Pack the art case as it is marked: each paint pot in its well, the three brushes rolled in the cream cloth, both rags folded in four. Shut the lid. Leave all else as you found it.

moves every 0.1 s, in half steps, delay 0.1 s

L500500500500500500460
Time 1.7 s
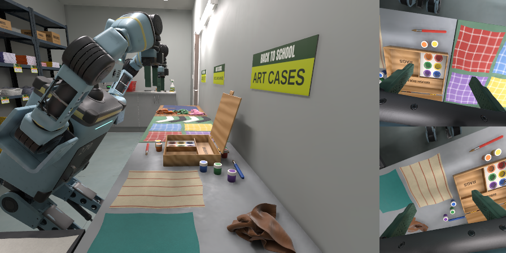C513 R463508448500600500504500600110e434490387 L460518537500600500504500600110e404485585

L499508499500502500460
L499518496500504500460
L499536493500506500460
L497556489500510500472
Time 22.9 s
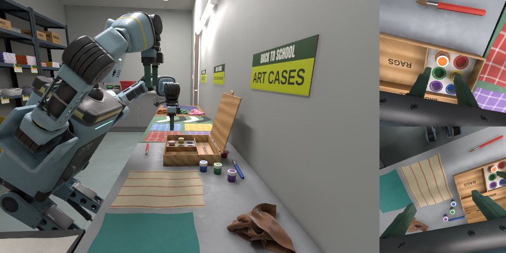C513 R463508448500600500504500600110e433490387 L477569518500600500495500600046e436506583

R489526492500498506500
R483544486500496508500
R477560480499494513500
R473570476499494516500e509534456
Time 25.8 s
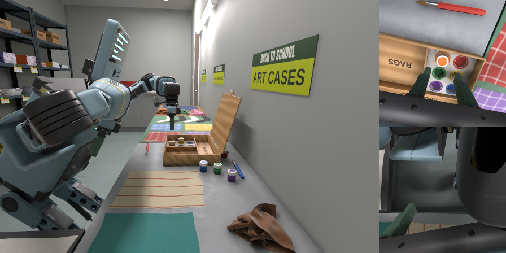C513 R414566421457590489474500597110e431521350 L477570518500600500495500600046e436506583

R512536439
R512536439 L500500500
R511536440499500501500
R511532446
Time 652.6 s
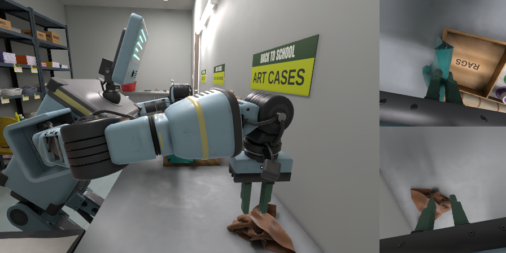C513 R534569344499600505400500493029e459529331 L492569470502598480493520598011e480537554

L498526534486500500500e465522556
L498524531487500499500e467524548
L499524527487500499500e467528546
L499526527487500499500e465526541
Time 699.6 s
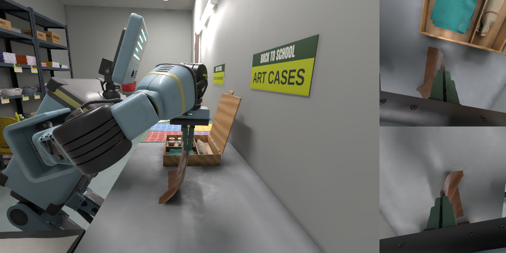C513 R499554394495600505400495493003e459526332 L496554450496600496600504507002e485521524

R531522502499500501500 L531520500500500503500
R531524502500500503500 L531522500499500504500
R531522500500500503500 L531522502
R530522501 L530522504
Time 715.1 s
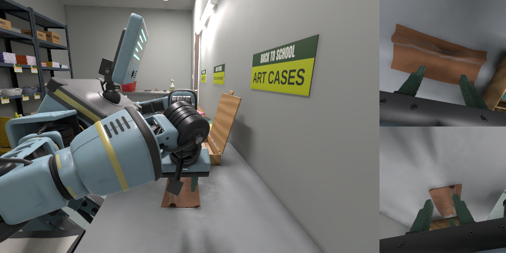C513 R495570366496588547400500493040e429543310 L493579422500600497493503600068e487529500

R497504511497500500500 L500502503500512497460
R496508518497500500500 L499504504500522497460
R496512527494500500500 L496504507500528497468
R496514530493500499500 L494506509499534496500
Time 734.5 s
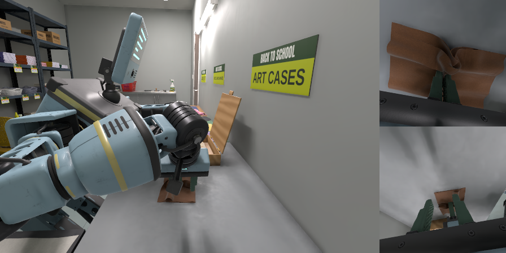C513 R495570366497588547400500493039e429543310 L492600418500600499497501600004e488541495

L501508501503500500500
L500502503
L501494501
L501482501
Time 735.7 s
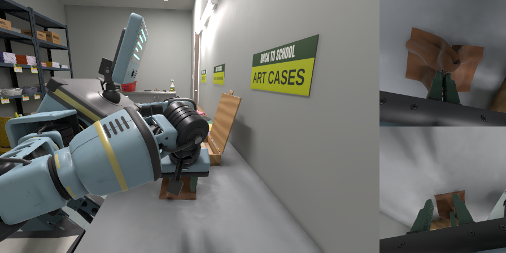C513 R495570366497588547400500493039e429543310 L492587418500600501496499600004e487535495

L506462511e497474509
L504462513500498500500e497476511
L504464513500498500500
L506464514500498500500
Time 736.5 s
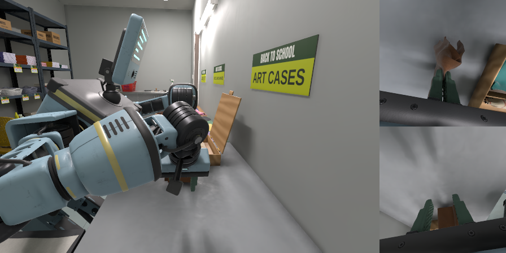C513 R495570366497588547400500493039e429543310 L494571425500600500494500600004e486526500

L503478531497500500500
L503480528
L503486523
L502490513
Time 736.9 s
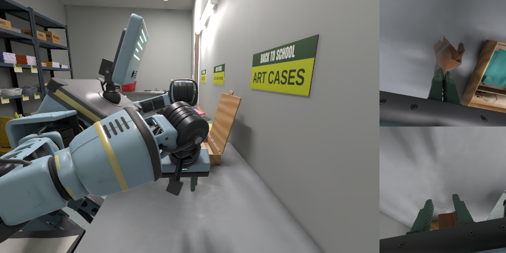C513 R495570366497588547400500493039e429543310 L495566431500600499493501600004e487524507

hold
L501498501
hold
hold
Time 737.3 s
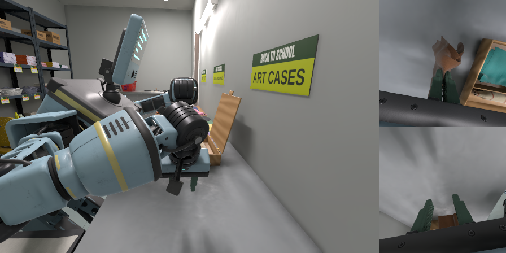C513 R495570366497588547400500493039e429543310 L495564433500600499494501600004e487524509

hold
hold
hold
hold
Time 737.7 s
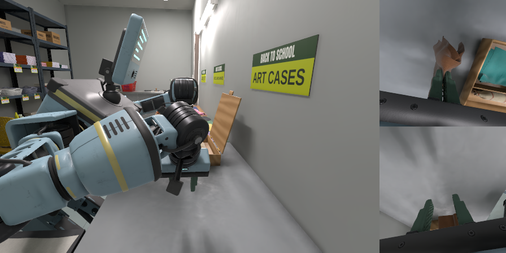C513 R495570366497588547400500493039e429543310 L495564433500600499493501600004e487524509

hold
hold
hold
hold
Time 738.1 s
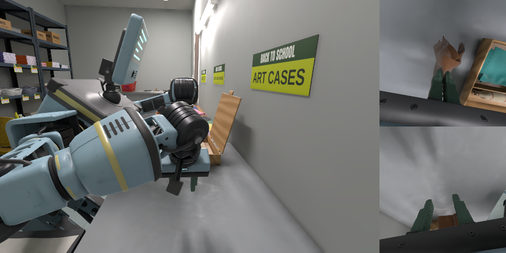C513 R495570366497588547400500493039e429543310 L495564433500600499493501600004e487524509

hold
hold
hold
hold
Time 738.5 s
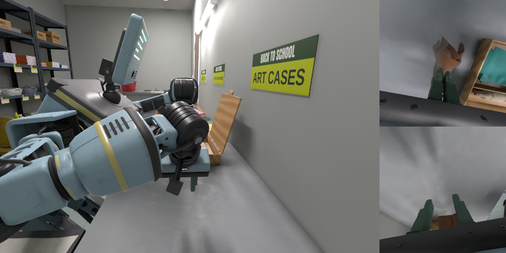C513 R495570366497588547400500493039e429543310 L495564433500600499494501600004e487524509

hold
hold
hold
hold
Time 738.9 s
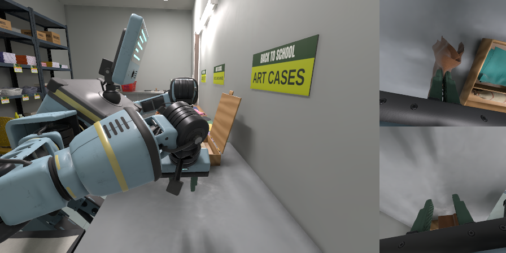C513 R495570366497588547400500493039e429543310 L495564433500600499494501600004e487524509

hold
hold
hold
hold
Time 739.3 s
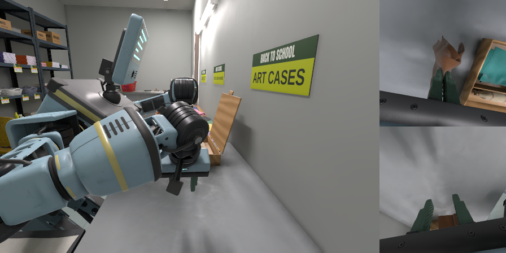C513 R495570366497588547400500493039e429543310 L495564433500600499494501600004e487524509

L499500501
L499500507
L500500514
L497500525497500500500
L496500535
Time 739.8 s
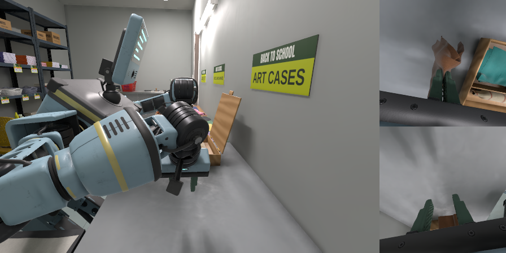C513 R495570366497588547400500493039e429543310 L495564435500600499494501600004e487524510

L499502541497500500500e499496547
L498502542e498498551
L496500544497500500500
L498500542
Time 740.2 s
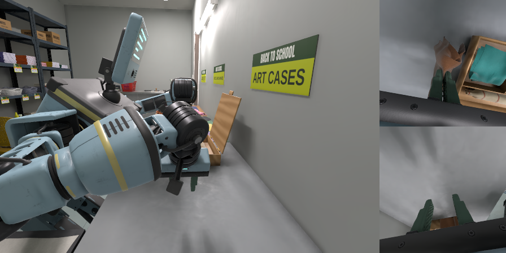C513 R495570366497588547400500493039e429543310 L494565445500600496494504600004e487524520

L498500542497500500500
L496502541497500500500
L496504538494500500500
L498504534494500500500
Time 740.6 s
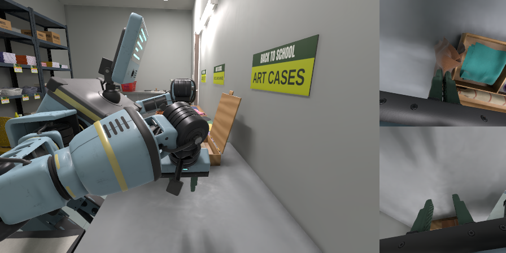C513 R495570366497588547400500493039e429543310 L494565454501600494494506600004e486526531

L499506533494500500500
L499506533493500499500
L499506533492500500500
L499506533493500501500
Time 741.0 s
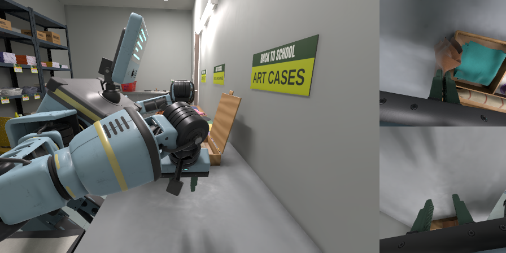C513 R495570366497588547400500493039e429543310 L493566461501599488494512599004e484529540

L498508531493500501500
L498508531492500500500
L499510530493500499500
L499512527492500500500
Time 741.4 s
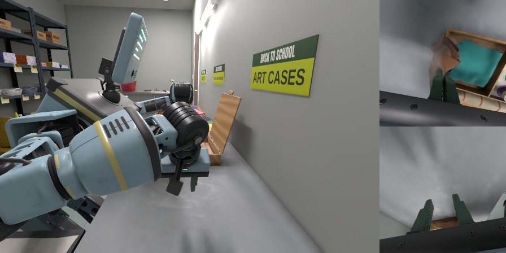C513 R495570366497588547400500493039e429543310 L493568468501598482494518598004e481533550

L499514524490500499500
L499514524490500499500e479514538
L499514524492500500500e478514540
L499514524492500500500e478518537
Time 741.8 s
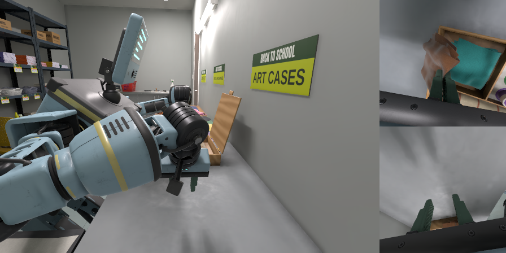C513 R495570366497588547400500493039e429543310 L493571474502597475494525597004e477537559

L497514523490500499500e476518536
L497516523489500500500
L497516520492500500500
L499514518492500500500
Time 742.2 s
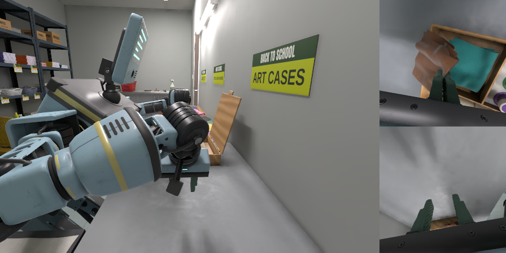C513 R495570366497588547400500493039e429543310 L492574479502595468494532595004e472541567

L500514517492500500500
L499516518492500500500
L499516518492500500500
L499516518492500500500
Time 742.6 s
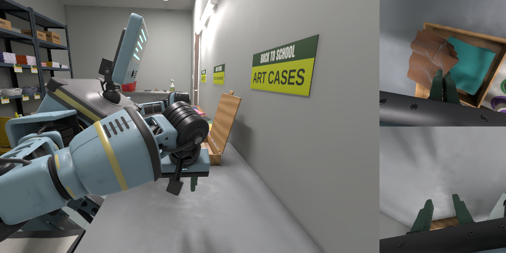C513 R495570366497588547400500493039e429543310 L492578483502593462494538592004e466545573

L499516518493500499500
L499516518493500499500
L499514518493500499500
L499516518494500500500
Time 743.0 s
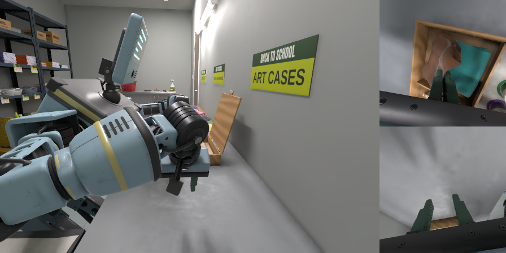C513 R495570366497588547400500493039e429543310 L492581487503590457494543590004e461548579

L499516518494500500500
L499516518494500500500
L499514516
L499514513497500500500
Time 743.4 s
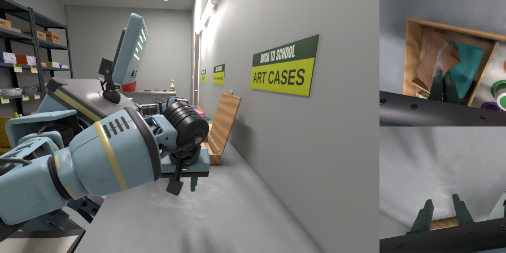C513 R495570366497588547400500493039e429543310 L491585491504588453494547588004e455551583

L500512511497500500500
L499510510
L499508507499500501500
L501506504
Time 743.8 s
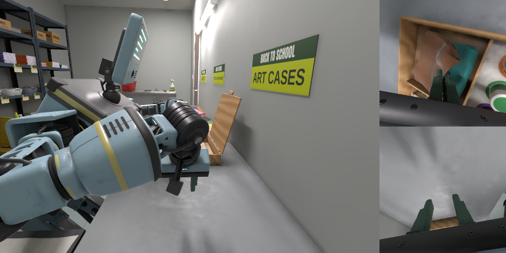C513 R495570366497588547400500493039e429543310 L491587493503588452494548588004e451552585

hold
hold
L499500501
hold
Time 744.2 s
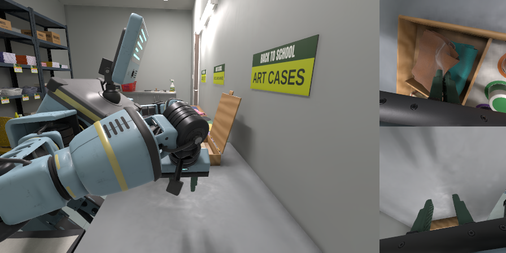C513 R495570366497588547400500493039e429543310 L491588494503588452494548587004e451552586

hold
hold
L501502501499500499500
L501506504
L501508507497500500500
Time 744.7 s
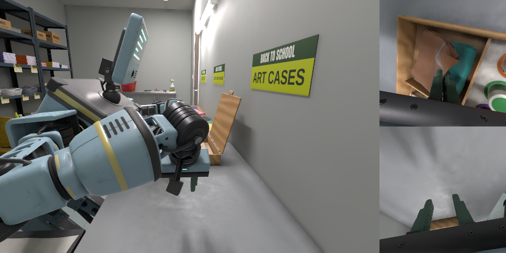C513 R495570366497588547400500493039e429543310 L491588494504587451495549587004e450552586

L500508508
L500508508497500500500
L501508507
L503508508
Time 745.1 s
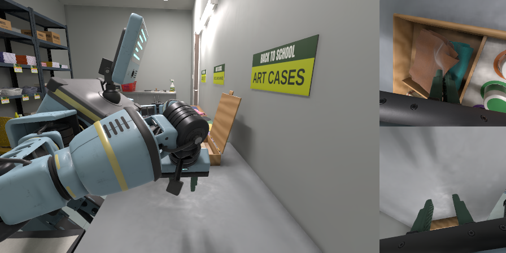C513 R495570366497588547400500493039e429543310 L491590496504586450495550586004e448553587

L501508507497500500500
L501506504
L501504504
hold
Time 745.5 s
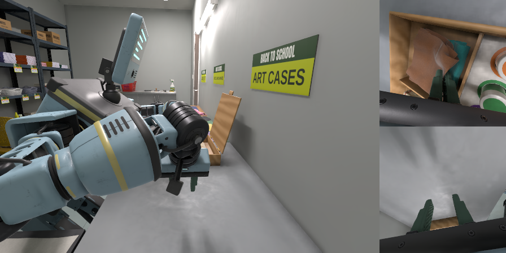C513 R495570366497588547400500493039e429543310 L492591497503586449495551586004e446553588

L501502501
hold
L500500500
hold
L500500500500500500518
hold
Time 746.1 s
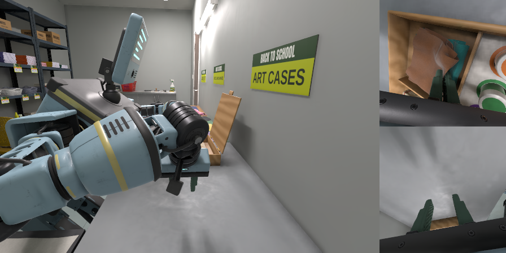C513 R495570366497588547400500493039e429543310 L492592498503586449495551586004e446553588

hold
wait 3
L499498501
L499496504
L499492507
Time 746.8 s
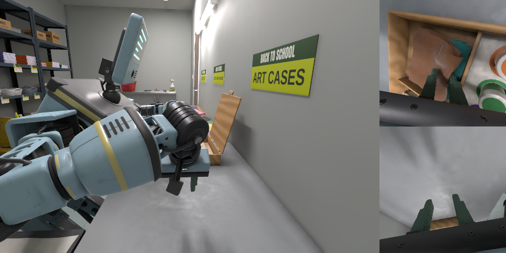C513 R495570366497588547400500493039e429543310 L492592498503586449495551586022e446553588

L499490510
L500488511
L500486511503498500500
L500484511
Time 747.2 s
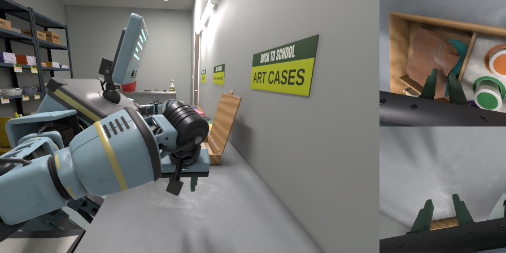C513 R495570366497588547400500493039e429543310 L492590500504586449495551586022e444553589

L499484510504500501500
L497482511506500500500
L497480511508500500500
L499478510510500501500e508486497
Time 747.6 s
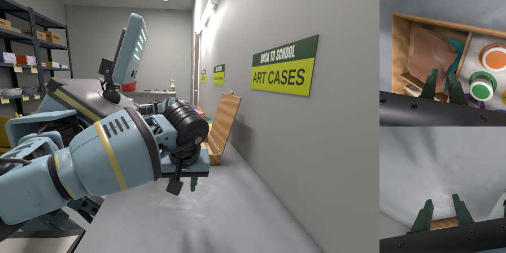C513 R495570366497588547400500493039e429543310 L492586502504587452494548587022e444551589

L499476507510500501500e513480493
L499472501513500501500e520486491
L500470497516500501500e532484481
L499470493518500501500
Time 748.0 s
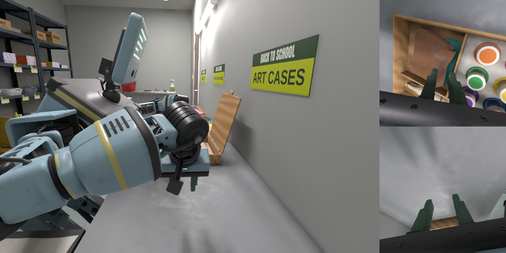C513 R495570366497588547400500493039e429543310 L491580504503591459493541591022e447548588

L497468492520500500500
L497470492518500501500
L500472492516500501500
L500478494513500501500
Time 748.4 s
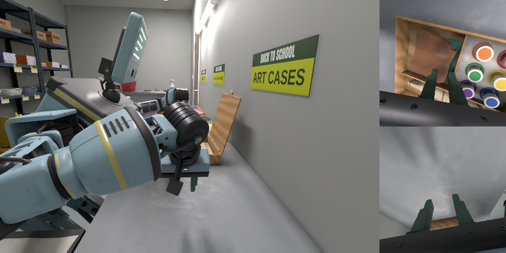C513 R495570366497588547400500493039e429542310 L491573502502596472493528596022e455543583

L499486496510500501500
L499494499
hold
L500500500
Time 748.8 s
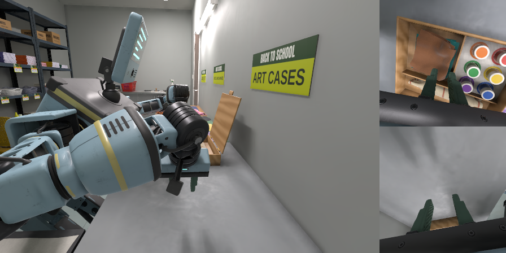C513 R495570366497588547400500493039e429542310 L491570501502598479493521598022e460541579

hold
L500500500500502500540
L500500500501506499540
L501502499503510497540
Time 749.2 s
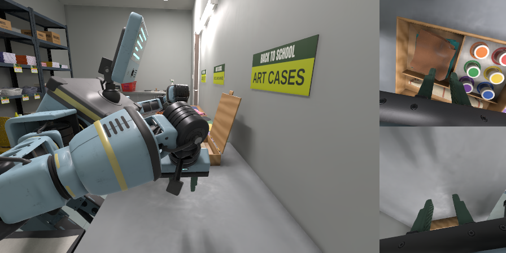C513 R495570366497588547400500493039e429542310 L491570501501598479494521598036e460541579

L501504496503518494537
L501506496504528493500
L503506497507532493500
L503504497508532491500
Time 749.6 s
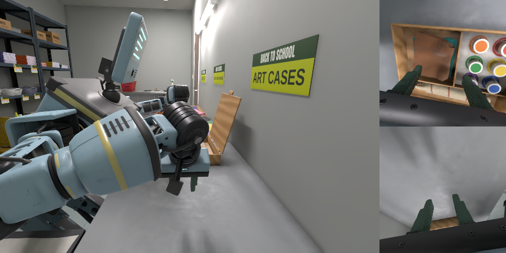C513 R495570366497588547400500493039e429542310 L491571500503598482511518598080e461541578

L503504497507532490500
L503506497507534490500
L503506497507534493500e507494493
L503506494507532493500
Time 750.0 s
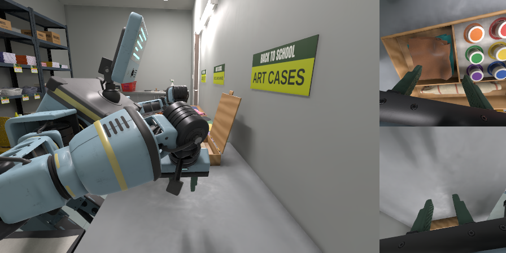C513 R495570366497588547400500493039e429542310 L491572500505599486537511592080e463542576

L503504494507532490500
L503506497507534490500
L503508497507534493500
L504508496506534494500
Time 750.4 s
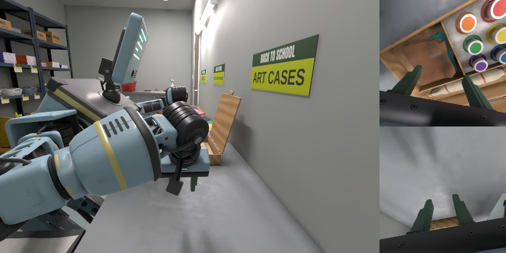C513 R495570366497588547400500493039e429543310 L492573499509599490560503580080e465541575

L503508497504534499500
L503510497504534501500
L503512497504534501500
L501512499504534501500
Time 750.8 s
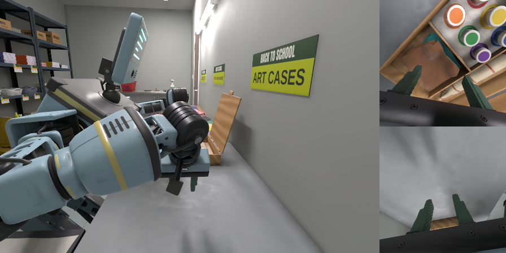C513 R495570366497588547400500493039e429543310 L493576498508599491579499562080e466543573

L501512499503534503500
L503514497503534503500
L503514497504534501500e506502494
L503512497504534501500e506500494
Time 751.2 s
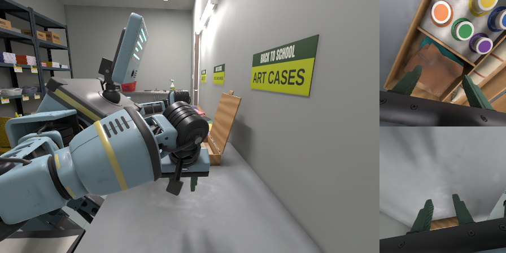C513 R495570366497588547400500493039e429543310 L493579498504600492592499539080e468545572

L500512497501534501500e503504497
L501514499503534503500
L503516500504528501500
L501518499503520500500
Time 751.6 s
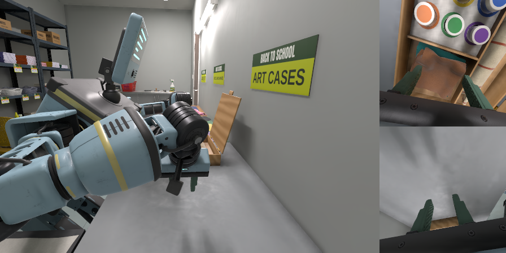C513 R495570366497588547400500493039e429543310 L494581497501600494599500514080e469546571

L499522499503510500500
L500524500503504500500
L500524500
L500522500
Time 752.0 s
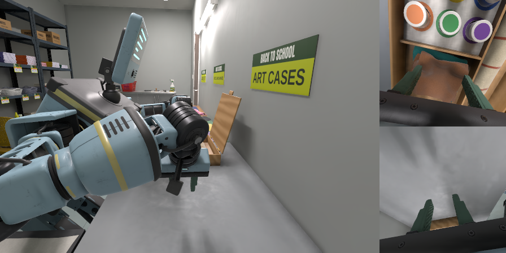C513 R495570366497588547400500493039e429543310 L494586497501600496600500506080e469548570

L500520500
L501518501
L501516501
L500516500
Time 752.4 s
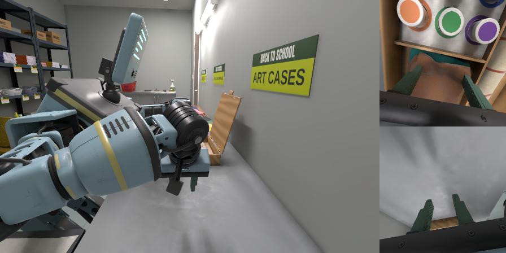C513 R495570366497588547400500493039e429543310 L494591497501600496600500507080e469550571

L500514500
L500514500
L500510500
L499506501
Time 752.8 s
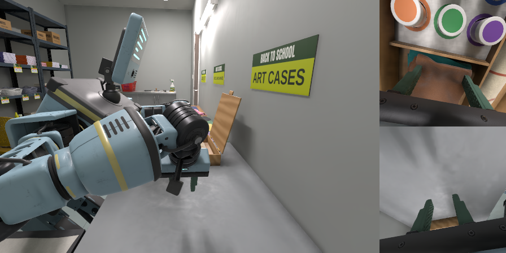C513 R495570366497588547400500493039e429543310 L494594497501600496600500507080e469552571

L499504501
hold
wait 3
L501502501
L500504500
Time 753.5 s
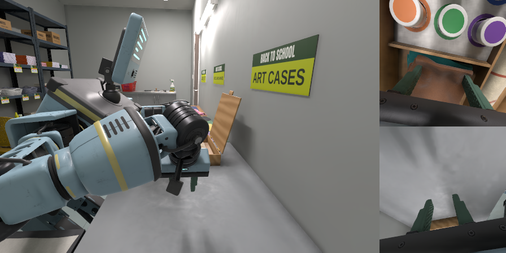C513 R495570366497588547400500493039e429543310 L494594497501600496600500507080e468552571

L500506500
hold
L501504499
L501504499
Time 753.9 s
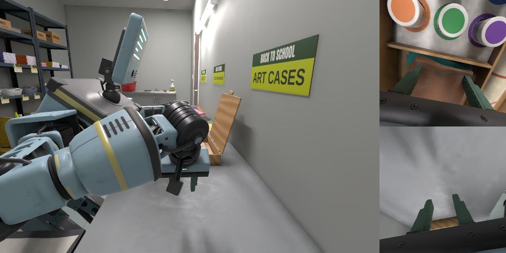C513 R495570366497588547400500493039e429543310 L494595497501600496600500506080e468553571

L500504500
hold
hold
L500496500
L500492500
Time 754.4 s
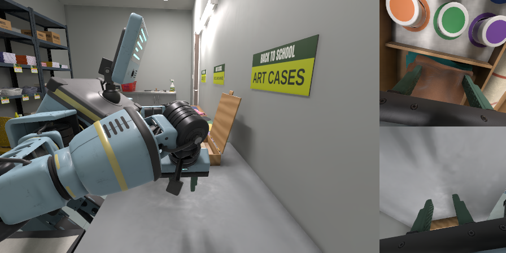C513 R495570366497588547400500493039e429543310 L494596497501600496600500506080e468553571

L500484500
L500476500501500501500
L500472503
L500470503
